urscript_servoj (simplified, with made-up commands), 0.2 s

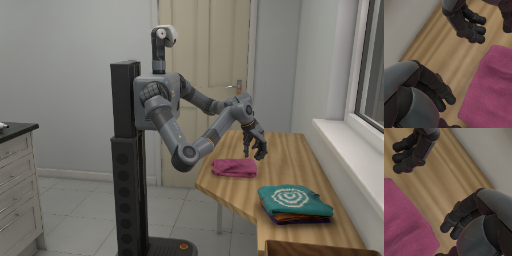R joints 29 36 -38 124 34 -96 41, 497 -86 108, -20 -7 -98, 93 31 -21, 30, tips 17 23 123, 26 70 125, 6 71 125, -15 70 121. L joints 38 45 -46 124 46 -86 40, 494 63 112, -20 9 -98, -85 48 22, 30, tips 17 -23 123, 26 -70 125, 6 -70 125, -15 -70 121. Torso joints 639. Base. Camera 420 -1523 614, -13 96 -26, 99 14 0
right: servoj([0.4989, 0.6313, -0.6684, 2.1578, 0.5918, -1.6709, 0.7141])
right: rq_move(175)
right: set_thumb([0.017, 0.023, 0.123])
right: set_index([0.026, 0.070, 0.125])
right: set_middle([0.006, 0.071, 0.125])
right: set_ring([-0.015, 0.070, 0.121])
left: servoj([0.6597, 0.7823, -0.8085, 2.1629, 0.8016, -1.5053, 0.7021])
left: rq_move(176)
left: set_thumb([0.017, -0.023, 0.123])
left: set_index([0.026, -0.070, 0.125])
left: set_middle([0.006, -0.070, 0.125])
left: set_ring([-0.015, -0.070, 0.121])
set_torso([0.639])
set_base([0.000, 0.000, 0.0000])

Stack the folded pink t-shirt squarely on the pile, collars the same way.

right: servoj([0.4942, 0.6378, -0.6639, 2.1602, 0.5969, -1.6641, 0.7024])
right: set_thumb([0.017, 0.024, 0.123])
right: set_middle([0.006, 0.070, 0.125])
left: servoj([0.6615, 0.7756, -0.8100, 2.1541, 0.7997, -1.5120, 0.7163])
left: rq_move(175)
left: set_thumb([0.017, -0.024, 0.123])
left: set_middle([0.006, -0.071, 0.125])
set_base([0.000, 0.000, 0.0002])
